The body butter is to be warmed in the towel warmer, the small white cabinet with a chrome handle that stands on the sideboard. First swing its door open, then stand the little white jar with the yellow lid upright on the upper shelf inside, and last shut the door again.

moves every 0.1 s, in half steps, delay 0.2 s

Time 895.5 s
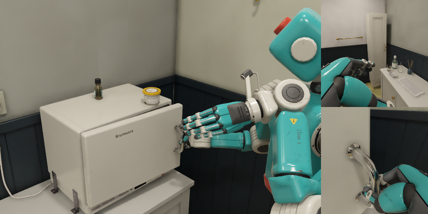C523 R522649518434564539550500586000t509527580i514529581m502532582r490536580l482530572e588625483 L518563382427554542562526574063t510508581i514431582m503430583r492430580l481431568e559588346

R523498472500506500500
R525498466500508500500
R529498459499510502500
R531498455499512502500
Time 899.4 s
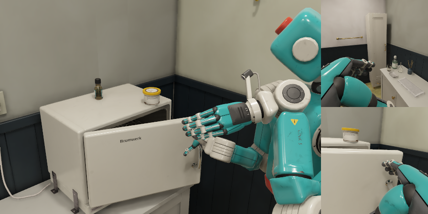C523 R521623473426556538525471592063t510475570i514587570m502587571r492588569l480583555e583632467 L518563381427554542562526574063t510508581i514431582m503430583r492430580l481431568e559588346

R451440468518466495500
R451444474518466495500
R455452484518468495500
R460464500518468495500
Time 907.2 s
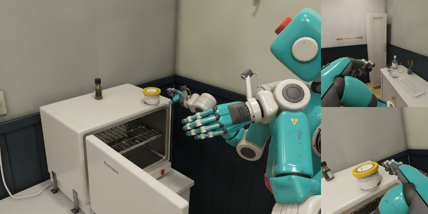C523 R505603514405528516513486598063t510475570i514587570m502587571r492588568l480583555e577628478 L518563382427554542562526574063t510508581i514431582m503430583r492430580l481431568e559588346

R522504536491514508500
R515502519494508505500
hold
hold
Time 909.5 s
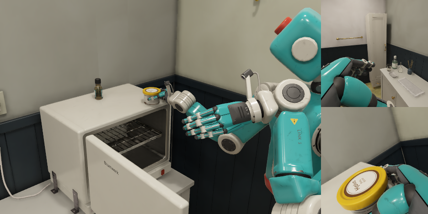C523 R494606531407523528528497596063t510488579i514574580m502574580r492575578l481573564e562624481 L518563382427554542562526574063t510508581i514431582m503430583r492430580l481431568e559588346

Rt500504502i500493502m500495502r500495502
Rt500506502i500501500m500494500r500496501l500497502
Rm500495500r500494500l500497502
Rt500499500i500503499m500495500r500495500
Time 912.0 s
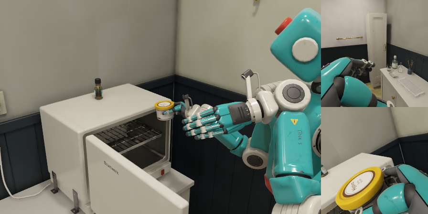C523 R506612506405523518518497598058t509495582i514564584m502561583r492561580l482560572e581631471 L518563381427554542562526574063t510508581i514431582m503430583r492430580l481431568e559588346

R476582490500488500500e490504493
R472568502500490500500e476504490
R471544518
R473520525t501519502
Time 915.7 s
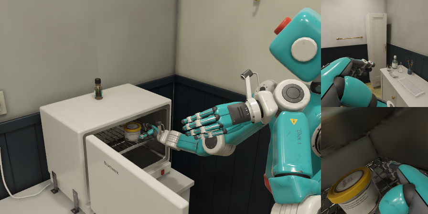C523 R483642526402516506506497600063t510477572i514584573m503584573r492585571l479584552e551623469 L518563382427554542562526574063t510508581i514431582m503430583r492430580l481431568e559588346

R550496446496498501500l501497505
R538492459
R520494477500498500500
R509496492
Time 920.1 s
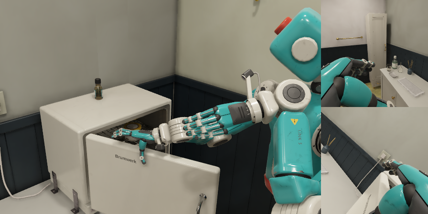C523 R479615443442580488421448533063t510476570i514587570m503588571r492588568l479583554e548616479 L518563381427554542562526574063t510508581i514431582m503430583r492430580l481431568e559588346

R518496579513500500500
R511496579512500502500
R505498579513500500500e530448551
R497498577513498500500e522444543
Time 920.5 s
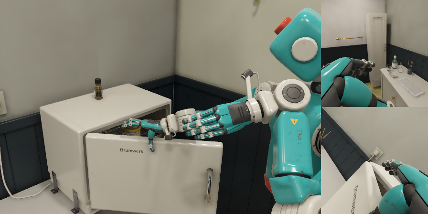C523 R484615460442581495421445527063t510476570i514587570m503588571r492588568l479583554e556609494 L518563382427554542562526574063t510508581i514431582m503430583r492430580l481431568e559588346

R492496575513498500500e517448533
R484496571513500500500e510458522
R481496567513500500500
R479496562512500502500
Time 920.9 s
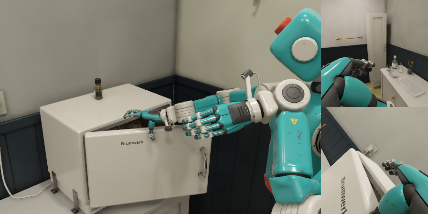C523 R483614476442581502421443521063t510475570i514587570m503588571r492588568l479583554e562598503 L518563382427554542562526574063t510508581i514431582m503430583r492430580l481431568e559588346

R477498556510500501500
R477498547508500500500
R479498540508500500500
R482498532508500500500
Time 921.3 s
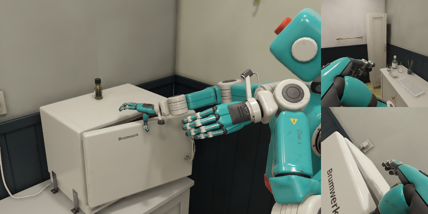C523 R478614488442581508421442517063t510475570i514587570m503588571r492588568l479583554e562592505 L518563382427554542562526574063t510508581i514431582m503430583r492430580l481431568e559588346

R484498524506500500500
R488498517504500499500
R495498511504500501500
R498496506
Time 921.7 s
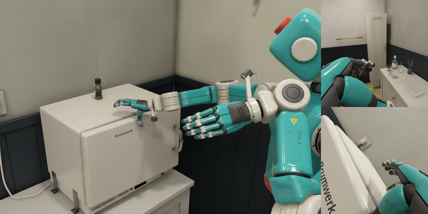C523 R472614498442580513421441513063t510475570i514587570m503588571r492588568l479583554e559593504 L518563382427554542562526574063t510508581i514431582m503430583r492430580l481431568e559588346

hold
hold
hold
hold
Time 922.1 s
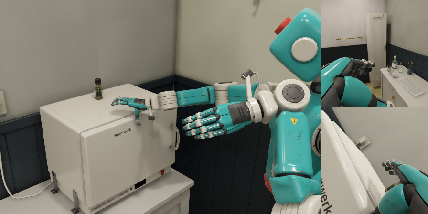C523 R470614499442580514421440512063t511475570i514587570m503588571r492588568l479583554e558593503 L518563382427554542562526574063t510508581i514431582m503430583r492430580l481431568e559588346

hold
R522484482
R540468466t498500500
R546460460500500500500t499500500
R545462457
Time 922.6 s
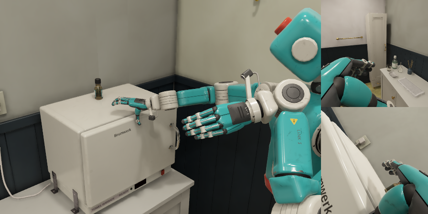C523 R471613499442580514421440513063t511475570i514587570m503588571r492588568l479583554e559592504 L518563382427554542562526574063t510508581i514431582m503430583r492430580l481431568e559588346

R543464457t501500500
R544464459
R543462461
R531474474
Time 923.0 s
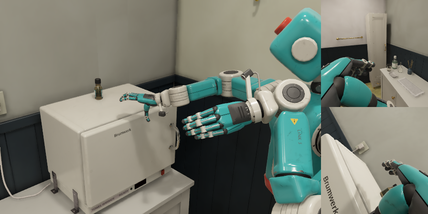C523 R480605489442580514421440513063t510475570i514587570m503588571r492588568l479583554e563586507 L518563382427554542562526574063t510508581i514431582m503430583r492430580l481431568e559589346

R516488490
hold
hold
hold
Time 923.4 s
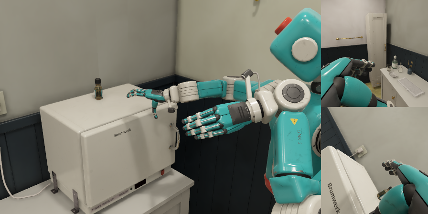C523 R485600484442580514421440513063t510475570i514587570m503588571r492588568l479583554e565589507 L518563382427554542562526574063t510508581i514431582m503430583r492430580l481431568e559588346

hold
hold
hold
hold
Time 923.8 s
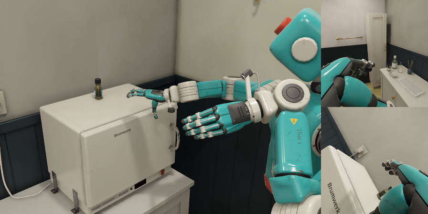C523 R485600484442580514421440513063t510475570i514587570m503588571r492588568l479583554e565589507 L518563382427554542562526574063t510508581i514431582m503430583r492430580l481431568e559588346

hold
hold
hold
hold
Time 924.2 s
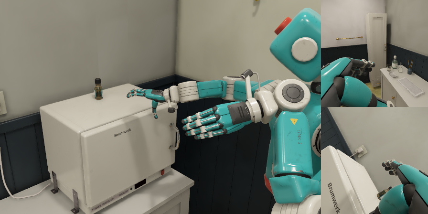C523 R485600484442580514421440513063t510475570i514587570m503588571r492588568l479583554e565589507 L518563382427554542562526574063t510508581i514431582m503430583r492430580l481431568e559588346

done
